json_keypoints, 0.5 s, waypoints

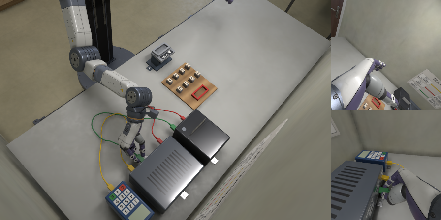R 725 -466 51, 60 0 -80, -8 -100 -6, 3, tips 12 34 124, 15 60 127, 7 45 63, -10 43 56, -22 42 51. L 557 67 379, 65 -69 -30, -72 -70 5, 96, tips 15 12 123, 21 -106 124, 4 -106 125, -13 -107 122, -28 -104 102. Camera 932 -726 978, -26 44 -86, 73 67 13
{"right": {"points": [652.4, -466.2, 146.2, 725.8, -454.7, 51.3, 724.0, -478.0, 50.0], "thumb": [11.9, 33.8, 124.2], "index": [15.4, 59.6, 126.7], "middle": [6.6, 44.9, 63.4], "ring": [-10.0, 43.3, 56.0], "little": [-21.7, 42.1, 51.1]}, "left": {"points": [478.4, 150.0, 414.9, 515.3, 26.3, 381.6, 598.4, 107.1, 375.7], "thumb": [15.0, 12.0, 123.1], "index": [21.1, -105.6, 124.2], "middle": [3.9, -106.2, 125.3], "ring": [-12.6, -106.9, 121.5], "little": [-28.2, -104.4, 102.2]}}

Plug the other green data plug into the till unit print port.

{"right": {"points": [666.4, -462.2, 144.1, 739.9, -451.2, 49.4, 738.4, -471.1, 48.0], "thumb": [21.9, 65.8, 110.2], "index": [23.4, 23.6, 108.7], "middle": [6.6, 44.9, 62.4], "ring": [-10.2, 43.4, 55.7], "little": [-22.0, 42.0, 51.6]}, "left": {"points": [480.7, 150.4, 413.9, 517.6, 26.7, 380.6, 600.6, 107.6, 374.5]}}
